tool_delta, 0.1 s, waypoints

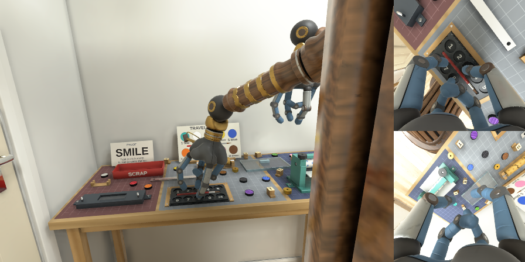R 346 169 757, -3 100 3, -7 -3 100, 33, tips 0 -25 179, 50 0 179, 0 28 179, 26 0 114. L -13 372 655, -29 96 -3, -10 0 99, 32, tips 0 22 179, 50 0 179, 0 -29 182, 26 0 114. Camera 402, -1 25 97, 100 6 0

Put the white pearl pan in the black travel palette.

R500500499t500500500i500500500m500500500r500500500 L503500490499500501501t500500500i500500500m500499499r500500500
